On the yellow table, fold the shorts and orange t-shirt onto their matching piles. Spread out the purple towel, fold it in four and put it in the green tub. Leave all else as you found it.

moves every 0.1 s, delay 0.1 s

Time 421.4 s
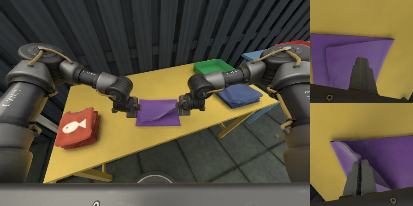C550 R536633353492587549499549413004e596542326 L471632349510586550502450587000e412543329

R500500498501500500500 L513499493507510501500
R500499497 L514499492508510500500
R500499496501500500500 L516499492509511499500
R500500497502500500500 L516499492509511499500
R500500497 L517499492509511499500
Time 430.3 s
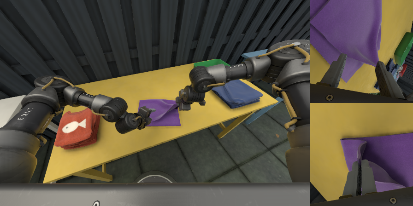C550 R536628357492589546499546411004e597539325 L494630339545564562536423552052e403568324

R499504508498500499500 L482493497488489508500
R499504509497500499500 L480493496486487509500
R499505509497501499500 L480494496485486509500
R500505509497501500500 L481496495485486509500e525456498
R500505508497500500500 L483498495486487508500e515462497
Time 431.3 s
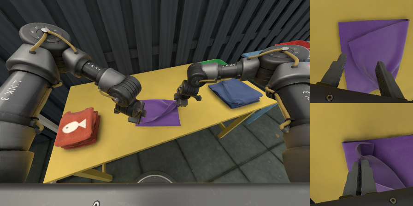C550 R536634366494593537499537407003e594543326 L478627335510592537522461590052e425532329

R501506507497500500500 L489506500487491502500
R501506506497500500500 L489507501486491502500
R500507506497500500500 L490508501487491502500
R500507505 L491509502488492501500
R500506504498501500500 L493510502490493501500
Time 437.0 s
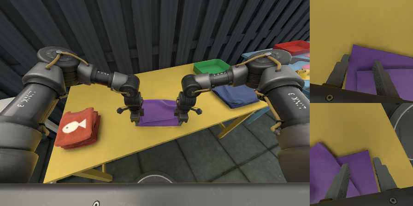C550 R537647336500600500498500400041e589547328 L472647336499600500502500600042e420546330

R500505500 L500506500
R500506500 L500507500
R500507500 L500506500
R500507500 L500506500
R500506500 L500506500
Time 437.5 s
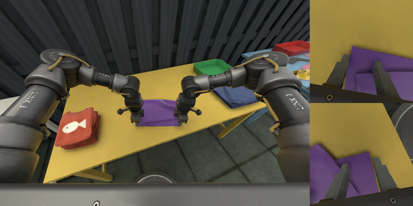C550 R537650336500600500498500400041e589549328 L472650336499600500502500600042e420548330

R500505500 L500506500
R500506500 L500506500
R500506500 L500506500
R499506500 L500506500
R499506500 L500506500
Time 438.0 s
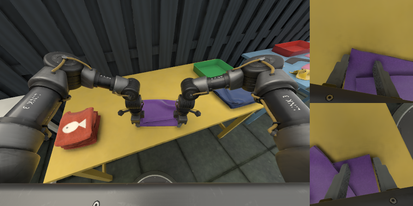C550 R537653336500600500498500400041e589552328 L471653337499600500502500600042e421551330

R500500500 L500500500
R500499500
hold
hold
hold
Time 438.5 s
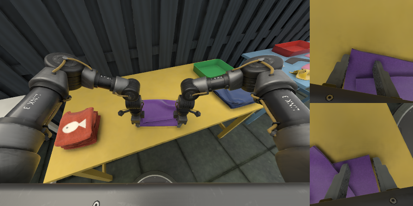C550 R537653336500600500498500400041e589552328 L471653336499600500502500600042e421551330

hold
hold
R500501500
R500502500 L500501500
L500502500
hold
hold
R500502500
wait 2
R500502500500500500490 L500502500500500500490
R500502500500500500490 L500502500500500500490
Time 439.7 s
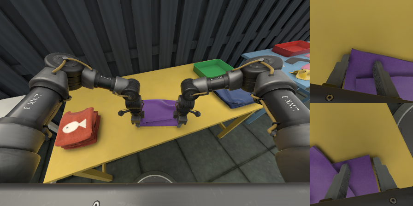C549 R537653337500600500498500400041e589552329 L472653337499600500502500600042e421551331

R500502499499499500490 L500502500499500500490
R500502499499499500490 L500502500499500500490
R500502499499500500490 L500502500500500500490
R500502499500500500490 L500502499500500500490
L500502499500500500490
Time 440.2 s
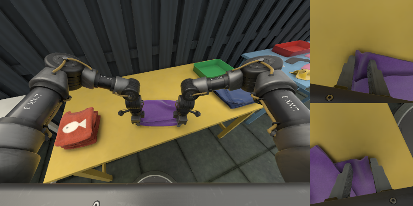C549 R537653337500600500498500400032e589552329 L472653337500600500502500600023e421551331

R500502500499500500500 L500502500500500500493
R500502500499500500490 L500502500500500500493
R500503499499500500490
R500503499499500500492
R500502499499500500494
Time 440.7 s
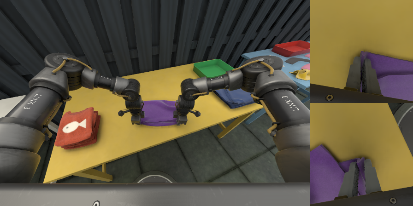C549 R537653337499600501498501400012e589552329 L472653337500600500502500600005e421551331

L500502501499500500490
hold
hold
hold
R500503500500500500490
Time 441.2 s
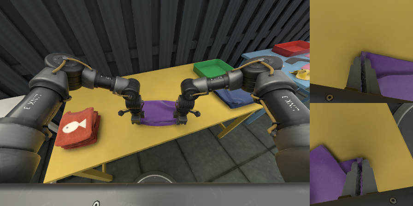C549 R537653337499600500498500400006e589552329 L472653337500600500502500600004e421551331

hold
R500502500
hold
hold
hold
R500503500
hold
R500502500
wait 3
R500499500 L500499501
R500494501499500500500 L500494501
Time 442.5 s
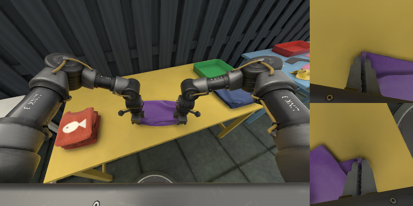C549 R537653337499600501498501400004e589552329 L472653337500600500502500600004e421551331

R500488502 L500487502500500499500
R500482502 L500481503
R500476501 L499476504501500499500
R500472503499500501500 L500472504500500499500
R500469504 L500468505500500499500
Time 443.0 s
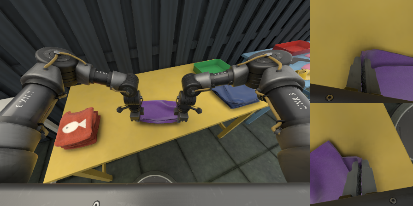C550 R537645337499600500498500400004e590548328 L472645338501600500502499600004e419547330

R501466506500500501500 L500466507500500499500
R500464508e504472496 L500464509501500498500e494472495
R499463509501500501500e503471495 L500463510
R499462511 L500462511501500498500
R499463512501500502500 L500463511501500499500
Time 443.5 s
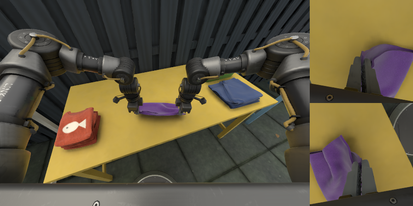C550 R537628341497600501498501400004e592536326 L472628342504600501501499600004e416534328

R500464513501500502500 L500464512501500499500
R500463512502500502500 L500463512502500499500
R500463511 L500463510502500498500
R499463509502500501500e499470490 L500463507
R499462507e498464487 L500462505501500499500
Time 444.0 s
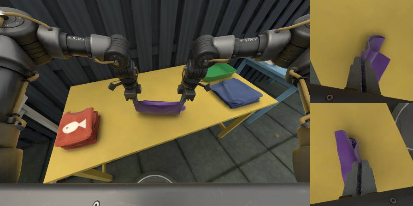C550 R537610347494600503498503400004e594524323 L472610347506600504501496600004e413523325

R499462504502500501500e500466486 L500462504502500499500
R500462501501500502500 L500462501e496471487
R500462500501499502500 L500462499502500499500e498466484
R500462499501499501500 L500462498501500499500e497467483
R499461498502500501500e501473484 L500461498501500498500e496472483
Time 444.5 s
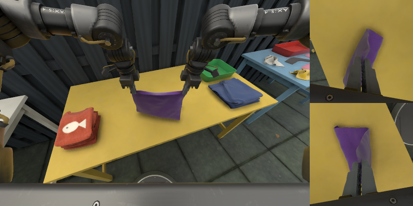C550 R536591348492600505499505400004e595510316 L472591348508599507501493600004e412510319

R498461498e499470481 L498461497501500498500
R498461497501500501500e499472481 L498461497
R499461497501500501500e499476483 L498461496501501499500e499472481
R499462496501500501500e499478484 L499462496e501471479
R500463496e496474480 L500463495501500500500e501474480
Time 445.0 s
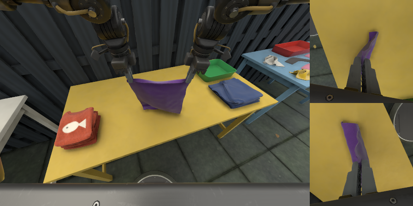C550 R536572347490599508498508400004e595497308 L471572347511599508502492600004e410497311

R499464494e493473478 L500464494e502479482
R499464492e494476479 L499464491e502478481
R499466489e497480482 L499466489e503475477
R499468488e497480480 L499468487e502476477
R500471487e496479477 L500472487e501482480
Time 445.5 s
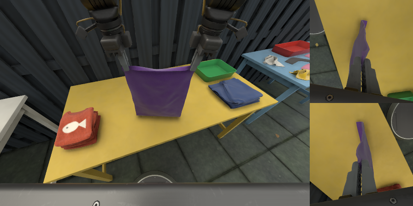C550 R536555343490599508498508400004e593485299 L471555343511599509502491600004e412485301

R500475488e497482479 L500476487e500487484
R500479489 L500479489
R499485492 L500484492
R500489494 L500489495
L500495497
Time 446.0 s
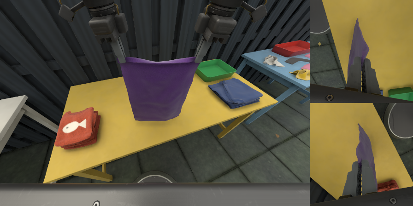C550 R535544338490599508498508400004e591477290 L471544338511599509502491600004e412478293

L500498499
hold
hold
hold
hold
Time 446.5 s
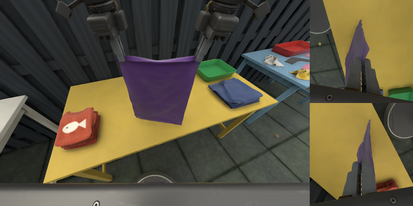C550 R535544337490599508498508400004e591477289 L471543337510599509501491600004e412477292

hold
hold
hold
hold
hold
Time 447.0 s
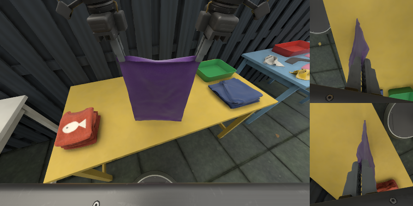C550 R535544337490599508498508400004e591477289 L471543337510599509501491600004e412477292

hold
hold
hold
hold
hold
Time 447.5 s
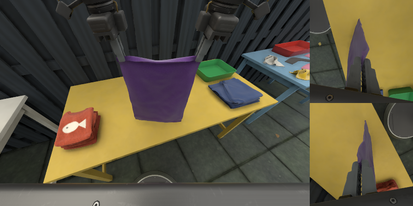C550 R535544337490599508498508400004e591477289 L471543337510599509501491600004e412477292

hold
hold
hold
hold
hold
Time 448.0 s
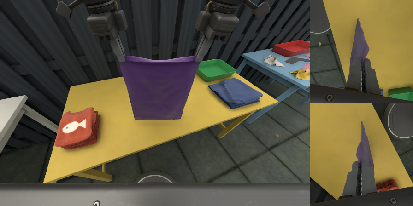C550 R535544337490599508498508400004e591477289 L471543337510599509501491600004e412477292

hold
hold
hold
hold
hold
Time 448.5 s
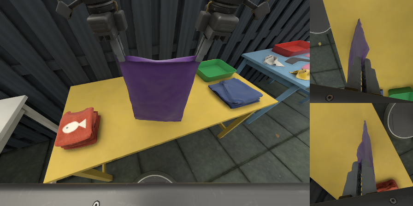C550 R535544337490599508498508400004e591477289 L471543337510599509501491600004e412477292

hold
hold
hold
hold
hold
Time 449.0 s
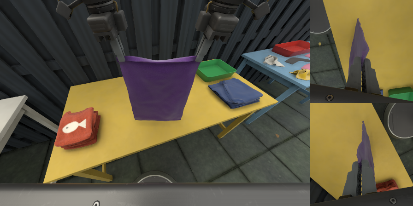C550 R535544337490599508498508400004e591477289 L471543337510599509501491600004e412477292

hold
hold
hold
hold
hold
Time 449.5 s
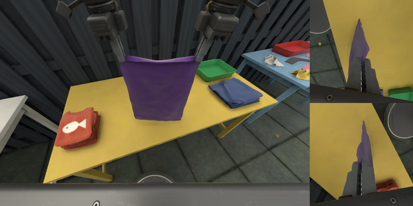C550 R535544337490599508498508400004e591477289 L471543337510599509501491600004e412477292

hold
hold
hold
hold
hold
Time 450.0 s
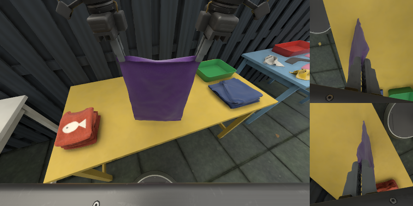C550 R535544337490599508498508400004e591477289 L471543337510599509501491600004e412477292

hold
R500502498 L500502499
R500504497501500500500 L501505499
R500508496 L501509499
R500511496501500501500 L502512499
R500515499501500501500 L502515502501500499500
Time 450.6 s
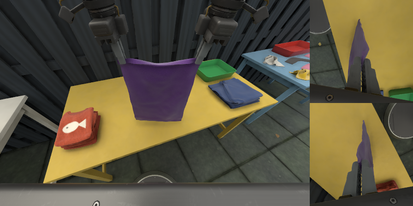C550 R535546336490599509498508400004e592477290 L471546337510599509502491600004e412478293

R501517504 L501517505
R500519510502500500500 L500519510
R500521514 L500520514502500500500
R500521517502500500500 L500521517
R500520518502500500500 L500521517503500500500
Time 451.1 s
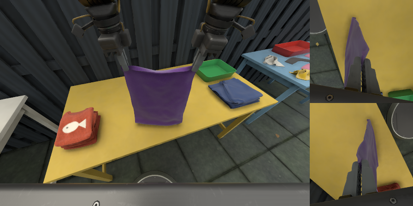C550 R536555340490599510498510401004e595482294 L471555341511599510501490599004e410483298

R500520518503500500500e496508511 L501520518503500500500e504509510
R500520518503500499500 L501520519503500500500
R501519519503500499500 L500519520503500501500
R501518520503500500500 L500519520503500501500
R500519521503500500500 L500519521
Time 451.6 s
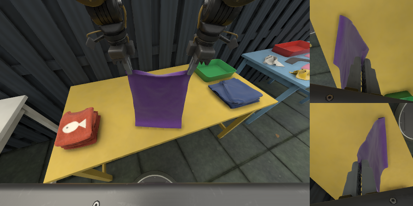C550 R536565349490599514499514401004e592487301 L471565350510599514502486599004e413488304

R500519521503500499500 L501519521503500500500
R500519521 L500518520503500500500
R500518520503500499500 L500518519503500500500
R500519519 L500518520503500501500
R501519520503500500500 L501520520
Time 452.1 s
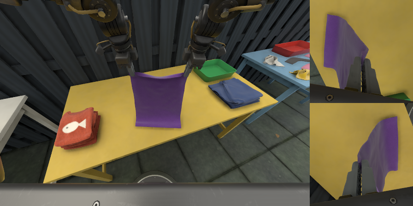C550 R536574359492598518499517402004e590493307 L472574360510598517502483598004e415494310

R501520520502500500500 L501520520502500501500
R501519520503500499500 L501520520503500500500
R500519519e491510510 L500519520
R500519519503500499500 L500519519503500500500
R500519520 L500519519e510512509
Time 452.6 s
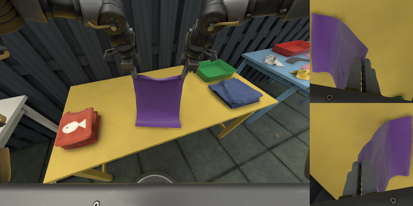C550 R536584369493598520499520402004e586499313 L472584370509598520502480598004e419501316

R501520520502501500500 L501519519503500501500
R501519520502500500500 L501519520
R500519519503500500500 L501519520503500500500
R500519520 L500519520
R500519520503500500500 L499519520503499500500
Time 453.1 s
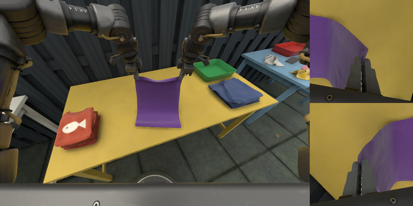C550 R536594379493597523499523403004e582506318 L472594380508597523502477597004e424508320

R500519520503500500500 L500519520
R500518520503500500500 L501518520503500500500
R501517520e494521510 L501517519
R500517518502500500500 L500517518503500500500
R500516517503500500500 L500516517
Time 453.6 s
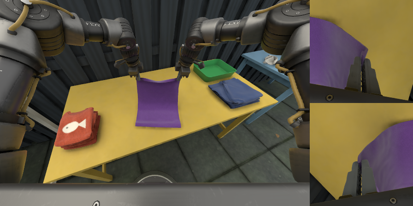C550 R536602389493596526499526403004e578515323 L472603389508596526502474597004e428516325

R500514516 L500514516503500500500
R500511514502500500500 L501511514
R500509511502500500500 L500509511502500500500
R500507508 L500507508
R500505506 L500505506e500509502
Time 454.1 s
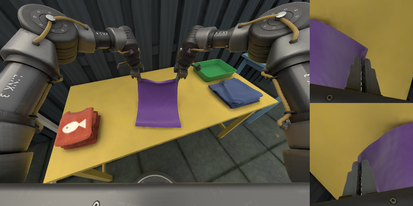C550 R536609395493596529499529404004e575522326 L472609396508596528502471596004e432523327

L501502503501500500500
R500500501501500500500
L500500500
hold
hold
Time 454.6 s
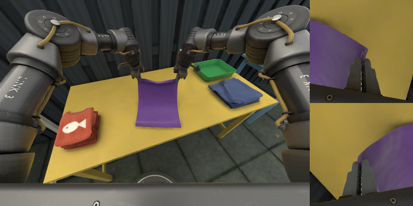C550 R536610397493595529499529404004e575524327 L472610398508595529501471596004e433526328

R500500500
hold
R500501501501500500500 L500500501502500500500
R500501505503501500500 L499501505503500500500
R500503509505501500500 L499502509505500500500
R500504514507500500500e503511503 L499504514507500500500
R501505516508500499500e504513503 L499505516508500500500
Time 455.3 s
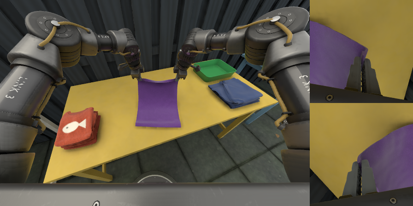C550 R536610398493594532498532405004e575524327 L472611399508594532502468595004e432526328

R502505517509500499500 L499505518508500500500
R501505517509501500500 L500504518508500500500
R501505517508500500500 L500505517509500500500
R501505517508500500500 L500504517509500500500
R500505518508500500500 L500505518508500500500
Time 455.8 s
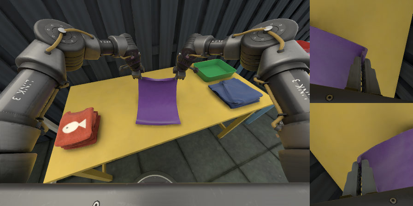C550 R537613406494590544498544410004e575530329 L472613408508590544502456590004e433530329

R500504516507500500500 L500504516507500500500
R500503513506500500500 L501503513506500500500
R500501509 L501501509
R500501504
R500500501501500500500
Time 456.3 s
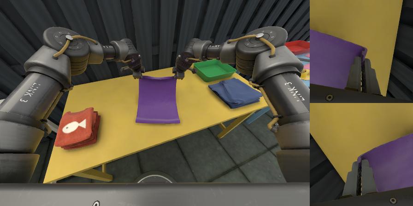C550 R537615413494585553498553415004e575534329 L472615415508585552502447585004e434535330

L499500500
hold
hold
L500499500501500500500
hold
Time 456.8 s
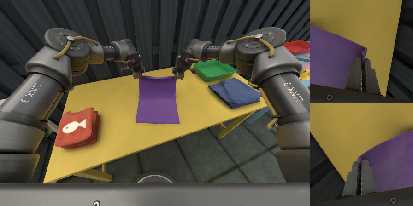C550 R537615414494585553498553415004e575534330 L472615415508585553502447585004e434535330

hold
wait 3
R500499497 L500500497
R500499493 L500499493
R500498488500500500500e510499499 L500498488500500500500
R499497484499500500500e512498498 L500497484499500500500
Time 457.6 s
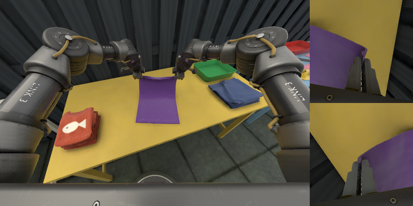C550 R537615413494585553498553415004e575534329 L472615414508584553502447585004e433534330

R499497480 L499498480
R499497477499500500500 L499498477499499500500
R500498474499500500500 L499498474499500500500
R499498472498499500500 L499498472498500500500
R499499471 L499499472
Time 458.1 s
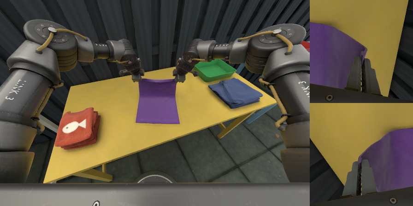C550 R536614403494585552498552414004e582531328 L472614404508585552501448586004e426530328

R499500471 L499500472
R500501472 L499502472
R499503472 L499503472
R499506472e507496497 L499506472
R499508472 L499508472
